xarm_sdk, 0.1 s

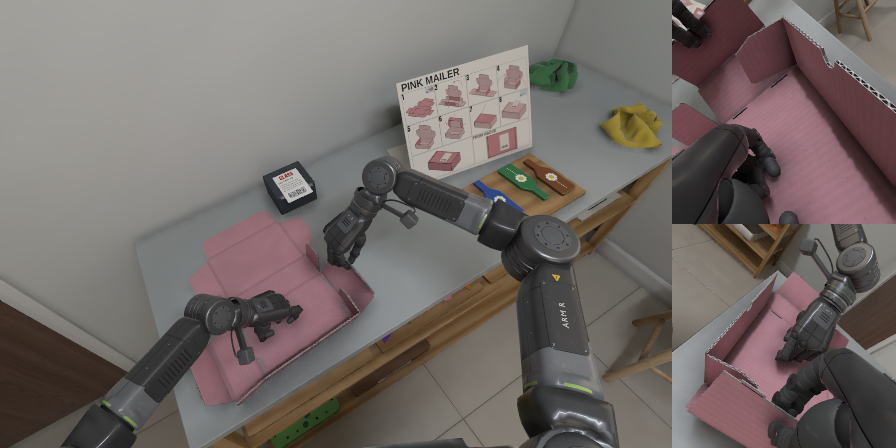R 557 -211 863, 0 2 -100, -7 100 2, 0, tips 15 39 123, 24 52 125, 6 53 124, -9 41 57, -21 41 52. L 551 -15 747, 1 1 -100, -7 100 1, 20, tips 16 -22 105, 17 -71 105, 6 -43 73, -10 -41 65, -21 -39 59. Base. Camera 164 -11 1561, 56 -26 -78, -51 -86 -8
right.set_servo_cartesian([556.9, -210.7, 863.4, 179.0, 0.0, -176.0])
right.set_gripper_position(0)
right.move_thumb(15.0, 38.7, 123.2)
right.move_index(23.9, 52.0, 125.3)
right.move_middle(6.5, 52.7, 124.2)
right.move_ring(-9.5, 40.8, 56.9)
right.move_little(-21.4, 40.7, 51.8)
left.set_servo_cartesian([551.1, -15.4, 746.6, 179.7, 0.5, -175.7])
left.set_gripper_position(180)
left.move_thumb(16.5, -21.8, 104.9)
left.move_index(17.1, -70.7, 105.3)
left.move_middle(6.5, -43.4, 72.6)
left.move_ring(-9.7, -40.6, 65.0)
left.move_little(-21.5, -39.5, 59.0)
base.move(0.0, 0.0, 0.0)

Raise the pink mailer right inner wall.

right.set_servo_cartesian([555.5, -177.9, 870.0, 187.7, 0.2, -175.9])
right.move_thumb(16.2, 50.4, 119.0)
right.move_index(22.1, 45.7, 122.6)
right.move_middle(6.2, 49.1, 122.2)
right.move_ring(-10.0, 41.4, 56.3)
right.move_little(-21.4, 41.7, 50.8)
left.set_servo_cartesian([550.2, -13.3, 733.6, 179.9, 0.1, -175.9])
left.set_gripper_position(207)
left.move_thumb(15.8, -20.1, 106.2)
left.move_index(16.7, -73.5, 106.8)
left.move_middle(6.5, -43.4, 72.1)
left.move_little(-21.3, -39.5, 59.1)
base.move(0.1, 0.0, 0.0)
